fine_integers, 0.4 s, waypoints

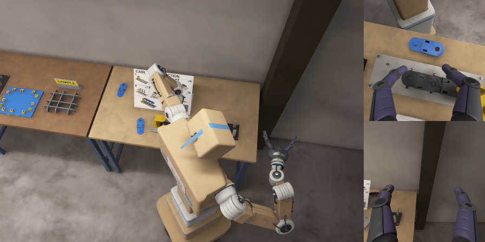R 424 -92 530, 67 74 -7, 75 -66 8, 126, tips 0 -74 146, 0 74 147. L 97 412 91, -20 -40 -89, -92 40 2, 75, tips 0 46 146, 0 -45 146. Base. Camera -322 -475 1895, 22 44 -87, 88 -47 -1
42356,-9177,52987,-17854,-8799,-17190,12610,0,-7438,14612,0,7365,14673,9694,41214,9078,14954,-22740,3303,7492,0,4614,14556,0,-4538,14650,0,0,0

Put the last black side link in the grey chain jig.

42359,-9170,52989,-17844,-8798,-17193,12610,0,-7436,14613,0,7360,14675,9346,41097,9238,14433,-23089,2984,7527,0,4629,14556,0,-4562,14651,-2,5,0
